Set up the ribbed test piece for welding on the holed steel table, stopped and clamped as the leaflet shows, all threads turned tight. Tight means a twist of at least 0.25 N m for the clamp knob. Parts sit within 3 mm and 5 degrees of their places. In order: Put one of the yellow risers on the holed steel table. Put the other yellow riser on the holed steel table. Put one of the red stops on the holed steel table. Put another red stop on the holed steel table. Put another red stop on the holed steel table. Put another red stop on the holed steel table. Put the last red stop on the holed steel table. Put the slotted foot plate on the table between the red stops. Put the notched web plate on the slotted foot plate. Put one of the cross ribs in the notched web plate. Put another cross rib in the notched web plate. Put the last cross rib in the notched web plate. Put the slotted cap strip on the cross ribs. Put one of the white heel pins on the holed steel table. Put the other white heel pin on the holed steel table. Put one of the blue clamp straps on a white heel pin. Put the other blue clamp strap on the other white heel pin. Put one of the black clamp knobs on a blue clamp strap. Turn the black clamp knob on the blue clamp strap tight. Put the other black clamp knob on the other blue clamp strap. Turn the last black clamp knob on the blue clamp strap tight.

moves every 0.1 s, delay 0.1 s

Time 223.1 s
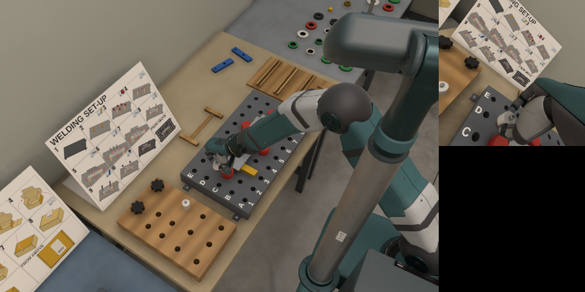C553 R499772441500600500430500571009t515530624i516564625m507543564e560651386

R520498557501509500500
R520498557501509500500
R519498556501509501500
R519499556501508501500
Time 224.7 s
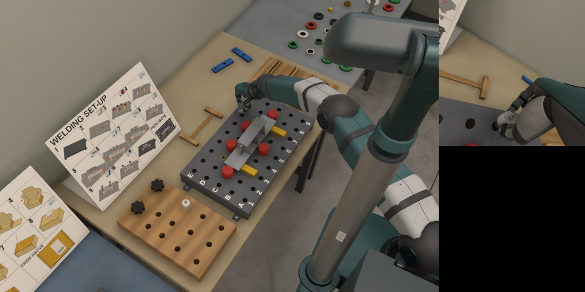C553 R520784506500600501456499590010t515530624i516564625m507544563e570688412

hold
hold
R501499499501500501500
R502499498501501501500
R502501498
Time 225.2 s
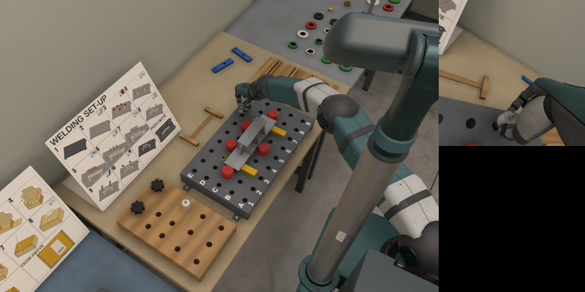C553 R520785506499600502456498590010t515530624i516564625m507544563e570687412

R501504498
R500506500
R500506500
R500505500
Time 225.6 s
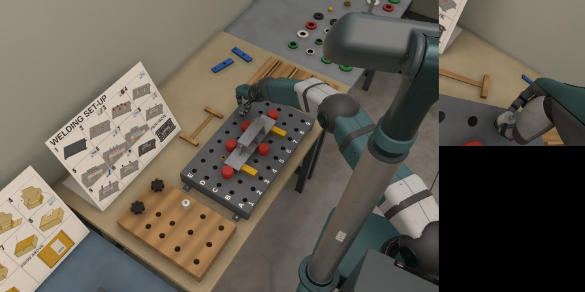C553 R520786505499600502457498590010t515530624i516564625m507544563e570688413

R500505500
R500506500
R500506500
R500505500
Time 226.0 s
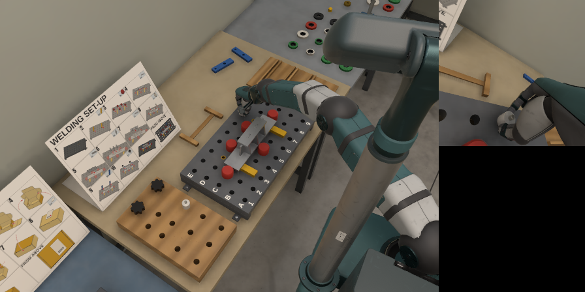C553 R520789505499600502457498590010t515530624i516564625m507544563e570690413

R500504500
R500503500
hold
hold
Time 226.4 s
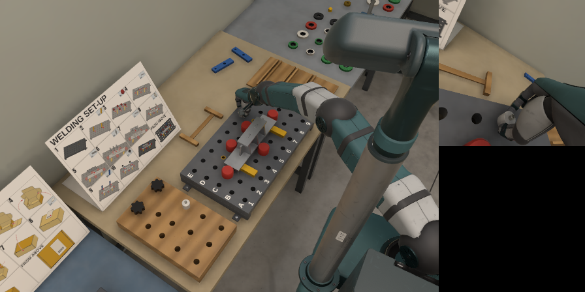C553 R520790505499600502457498590010t515530624i516564625m507544563e570691413

Rt501506499i501494499
Rt500499500i500499500
Rt500498500i500502500
Rt500496500i500504500
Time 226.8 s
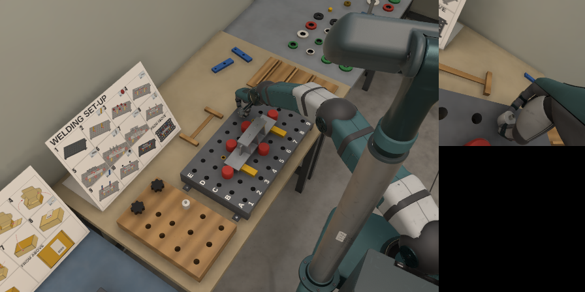C553 R520790505499600502457498590011t515529624i516565625m507544563e570691413

Rt500493500i500507500m500499503
Ri500507500m500500506
Ri500504500m500500506
Rm500500506
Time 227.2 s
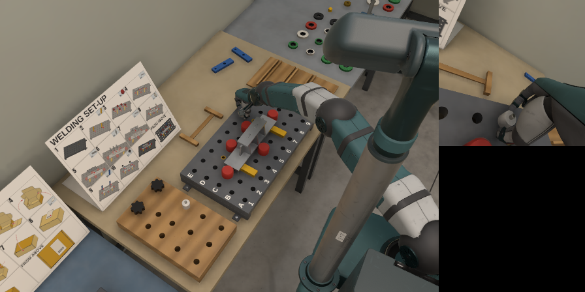C553 R520791505499600502457498590021t515522624i516573625m507544568e570691413

R500491499m499500505
R500475499m499500504
R500460497i499500500m500500503
R499453491500499500500
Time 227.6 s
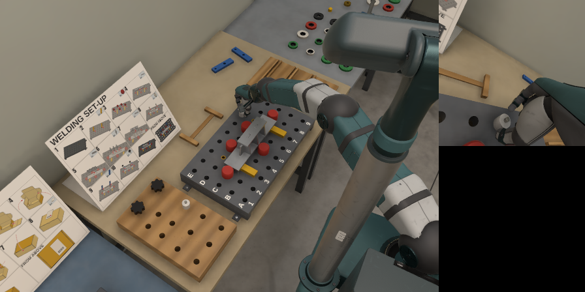C553 R520784505498600502457497590022t515521624i516573625m506544573e570688412

R496459478500498500500
R492473462500496500500
R490487451499495499500
R489495447499494499500
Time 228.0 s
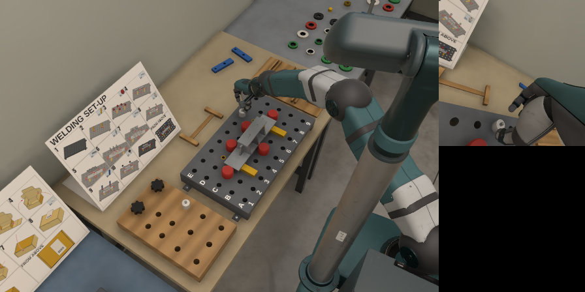C553 R518770494498600503453497588022t515521624i515573625m507543574e570669407

R489499446499494500500
R489500445499494500500
R488500445499493500500
R488500445499492499500
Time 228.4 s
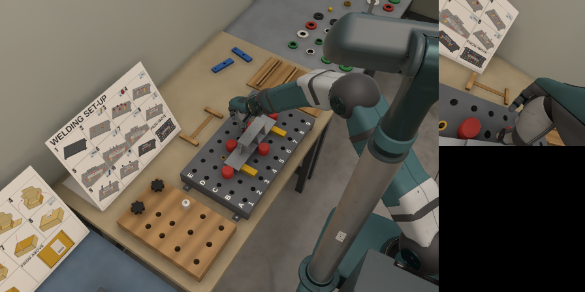C553 R514769472498600502446497584022t515521624i515573625m507543574e568656398

R488500445499492499500
R488500445499492500500
R488501445500492500500
R488501446500492500500
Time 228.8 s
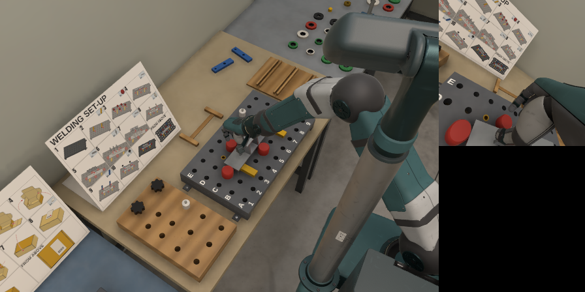C553 R509769447498600502435497576022t515521624i515573625m507543574e565647386

R489508452499493500500
R491520462499494500500
R494527475499496500500
R497526488
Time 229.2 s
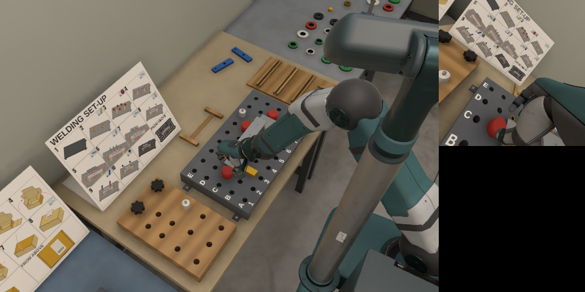C553 R506775433498600502429497571022t515521624i515573625m507543574e562646382

R498518496
hold
hold
R500500500
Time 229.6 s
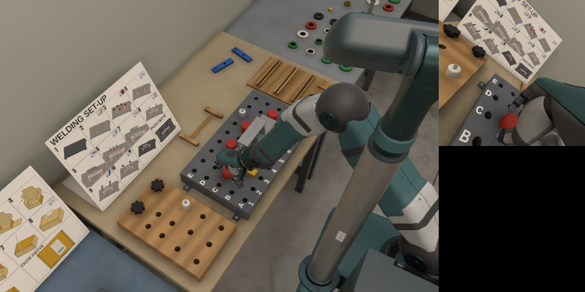C553 R505781431498600501429498570022t515521624i515573625m507543574e558650384

hold
B502500503
B509500513
B518500528
R500500500 B528501543
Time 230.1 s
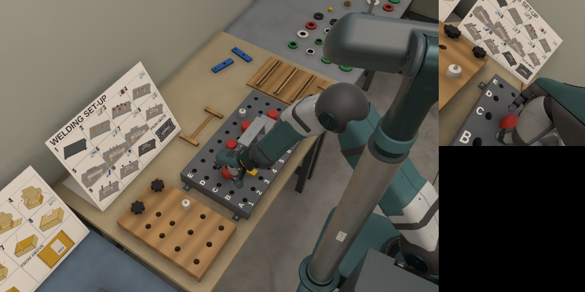C553 R504781430498600501427498569022t515521624i515573625m507543574e558651386

B536502555
B543503565
R500500500 B547503572
R500500500500499500500 B550503576
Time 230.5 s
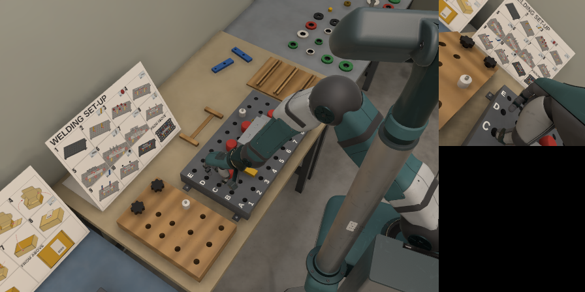C553 R495781428498600501419498558022t515521624i515573625m507543574e555650391

B551504577
B551504576
R499500499500500500500 B547503571
R500500500 B542503561
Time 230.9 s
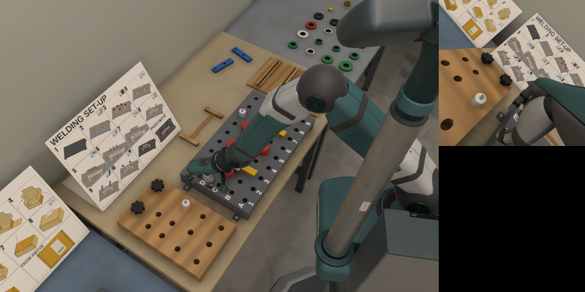C553 R482781421498600501407498536022t515521624i515573625m507543574e548650400

B535502552
B527501539
R500499500 B517501525
R500499500 B507501512
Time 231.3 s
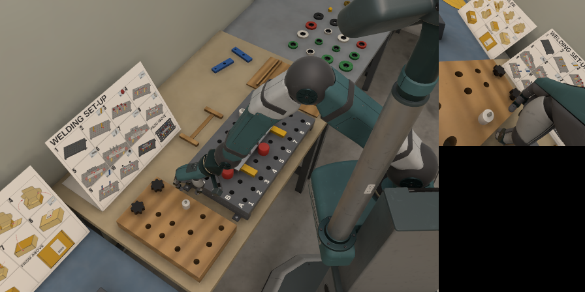C553 R475781416498600500403498522022t515521624i515573625m507543574e544650404

R501500501
R501500500
hold
hold
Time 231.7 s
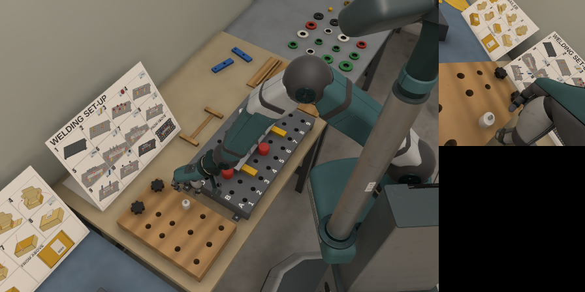C553 R474781415498600501402498521022t515521624i515573625m507543574e544650404

R498502493500499499500
R496504487500497498500
R496508488
R498510493500499499500
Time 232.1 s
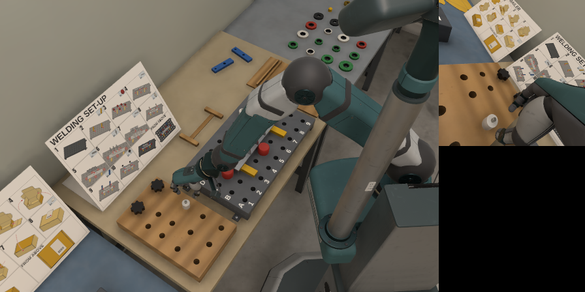C553 R473782412499600500402499519022t515521624i515573625m507543574e543652402

R499508497
R500504499500500500500
hold
hold
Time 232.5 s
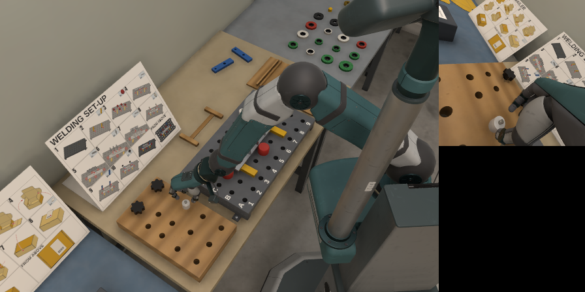C553 R473785411500600500402500518022t515521624i515573625m507543574e541654402

hold
hold
hold
R501500501
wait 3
R500508500
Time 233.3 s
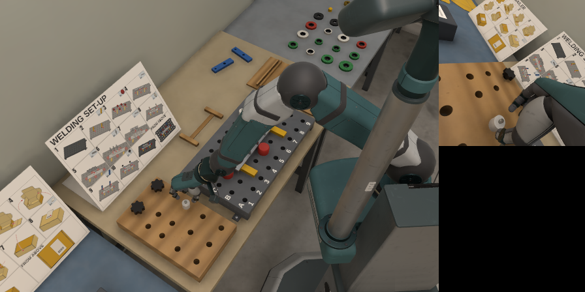C553 R473785411500600500402500518022t515521624i515573625m507543574e541654402

R500516500
R500519499
R500515499
R500508499
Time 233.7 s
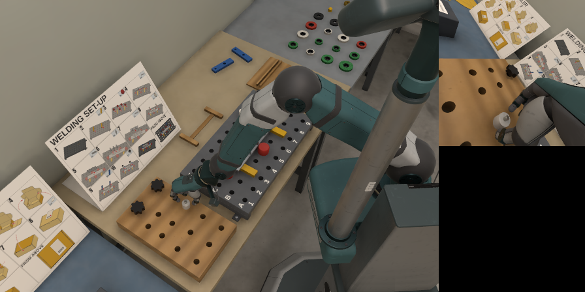C553 R473791411500600500402500518022t515521624i515573625m507543574e538658403

hold
hold
Rt500505500i500495500
hold
Rt500505500i500495500
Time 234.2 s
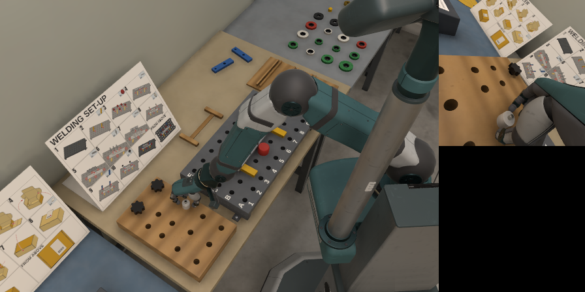C553 R473792411500600500402500518021t515522624i515572625m507543574e538659403

Rt500504500i500495500
Rt500504500i500495500
Rt500504500i501495500
Rt500504500i500499500
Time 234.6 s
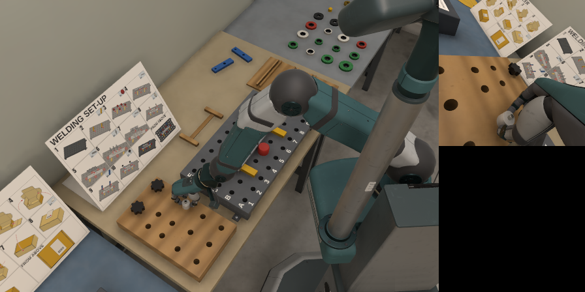C553 R473792411500600500402500518011t515528625i515565626m507543574e538659403

Rt500504499i501495499
Rt500508497i501490497m500500497
Rt501512496i502486496
R500498500m500500497
R501483500t501513497m500500497
R502469503m500500497
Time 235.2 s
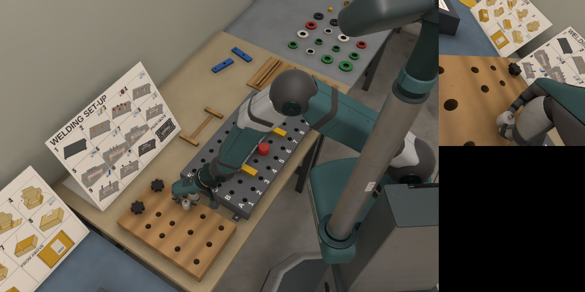C553 R473791411500600500402500518009t515529624i515564625m507544571e539657403

R506467518500504500500m500500497
R512475534500508500500
R516487546500510501500m500500497
R518496550500511501500
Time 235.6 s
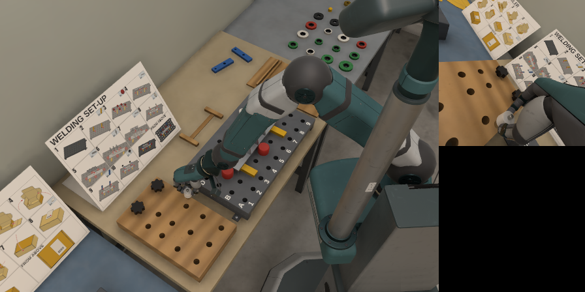C553 R476780420499600500403499525009t515529624i515564625m507544568e546649407

R519500552500511500500
R519501554500511500500m500500497
R519501555501512500500
R519501554501511501500
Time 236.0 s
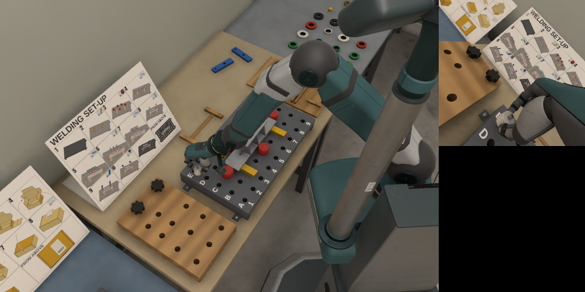C553 R484780441499600500409499541009t515529624i515564625m507544565e549649418

R519501551501511501500m500501499
R518502547501510500500
R514507536500507500500
R509511523500504500500
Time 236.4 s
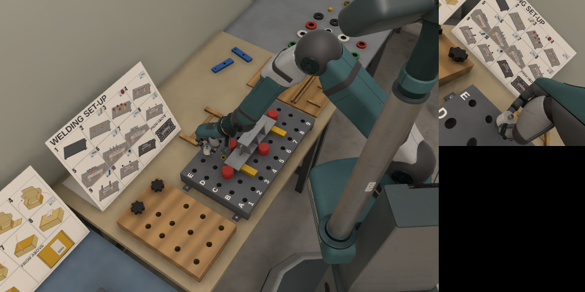C553 R491781460498600501416498554010t515529624i515564625m507545563e553651426

R504509510
R501504504
hold
R501500501
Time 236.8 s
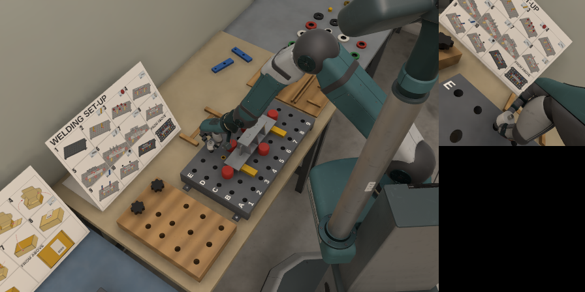C553 R492784464498600501417498556010t515529624i515564625m507545563e552653428

R501500500500500500500
R501500500
R501499501
hold
R502501501
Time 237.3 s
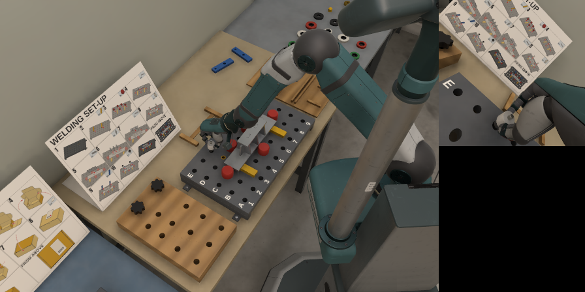C553 R492784464498600501417498556010t515529624i515564625m507545563e552653428

R502503500
R501505500
R500505499
R500506499
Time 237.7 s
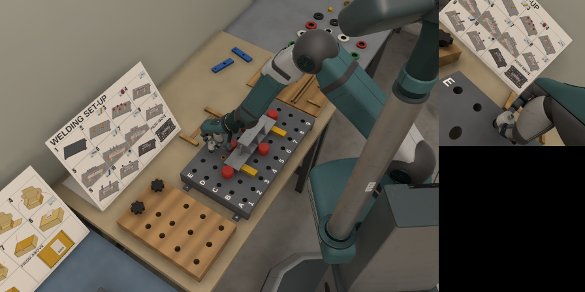C553 R493786464498600501417498556010t515529624i515564625m507545563e552655429

R500506500
R500505500
R500505500
R500506500
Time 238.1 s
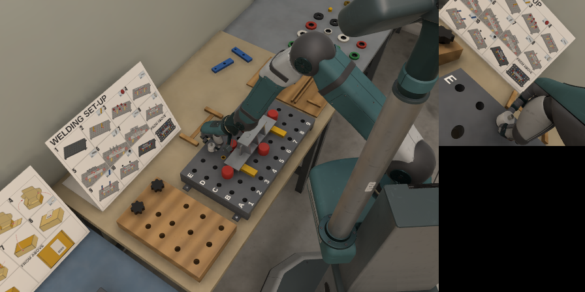C553 R493788464498600501417498556010t515529624i515564625m507545563e551656430

R500506500
R500505500
hold
Rt502512496
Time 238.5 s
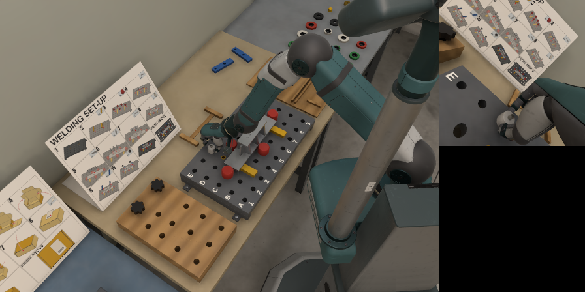C553 R492790464498600501417498556010t515530624i515564625m507545563e550658430

hold
hold
R500500500 B500500500
hold
hold
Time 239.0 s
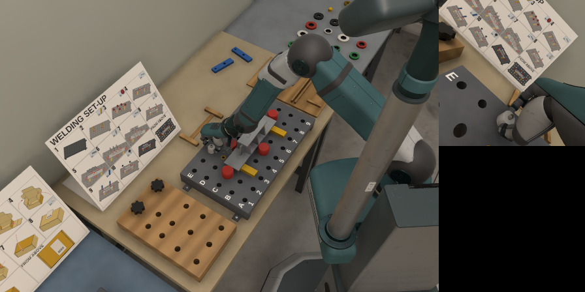C553 R492790464498600501417498556010t516529624i515564625m507545563e550658430

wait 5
Rt501509498i501491497
Rt500502499i500497499
Rt500499500i500501500
Rt500497500i500503500
Rt500495500i500506500
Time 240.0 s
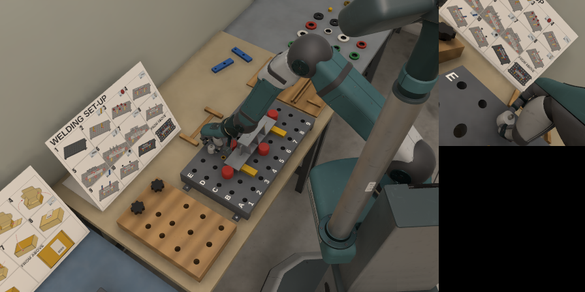C553 R492790464498600501417498556011t516528624i515565625m507545563e550658430

Rt500492500i500508500m500499505
Rt499495500i500506500m500500506
Ri500502500m499500506
R500496500m499500506
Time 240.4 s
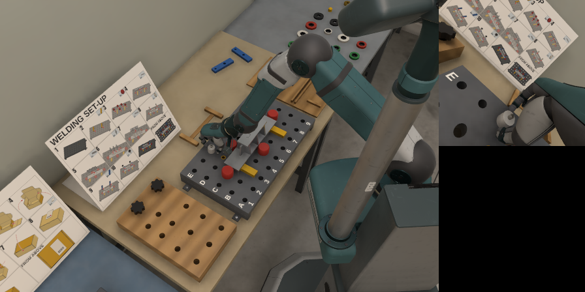C553 R492790464498600501417498556022t515521624i515573625m507544568e550658430

R500481501m500499505
R497468503t500498500i500502500m500500502
R482470509m500500502
R467482516i500502500
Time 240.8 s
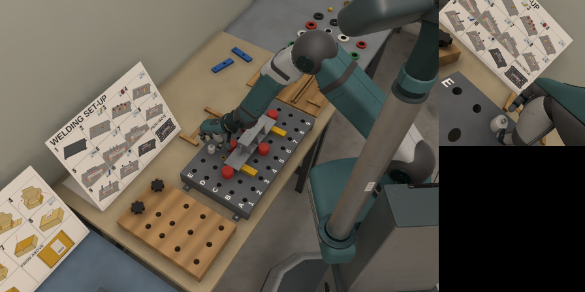C553 R491782465498600501417498556023t515521624i515573625m506544572e553652428

R458497520500499500500
R459507519m500500501
R471512512500499500500t500499501
R483512507
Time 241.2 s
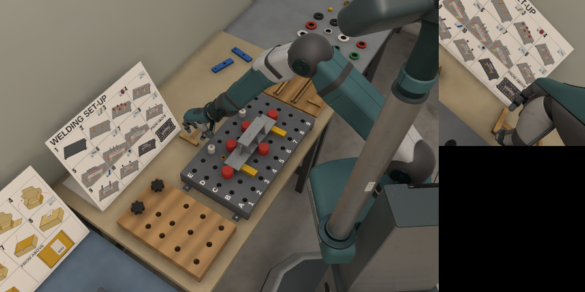C553 R477780472498600501416498555024t515520624i515575625m506544574e549658429

R493508503
hold
hold
hold
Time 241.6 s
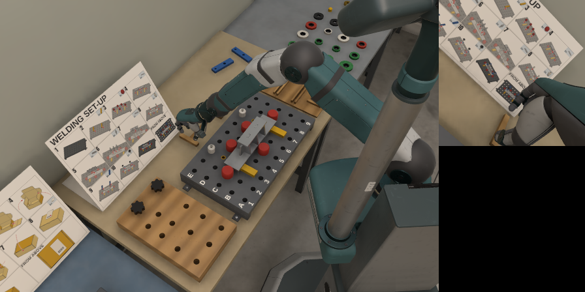C553 R472784474498600501416498555025t515519625i515575625m506544574e546663431

hold
hold
R500500499
hold
hold
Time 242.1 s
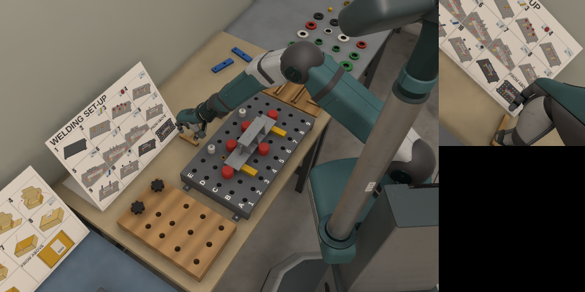C553 R472784474498600501416498555025t515519625i515575625m506544574e546663431

hold
B504500497
B514500488
B528499475
R501501504 B542498459
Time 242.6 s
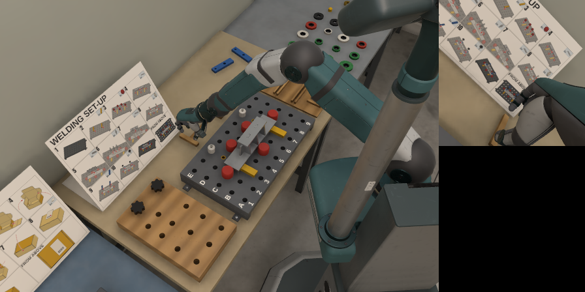C553 R473783476498600501416498555025t515519625i515575625m506544574e546663433

B553497450
B560497446
B563496443
R500500500 B564496442
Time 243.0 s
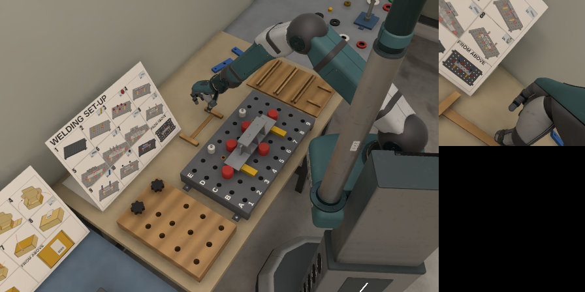C553 R488784518498600501425498566025t515519625i515575625m506544574e557663469

B561496446
B554496454
B543497463
B530498476
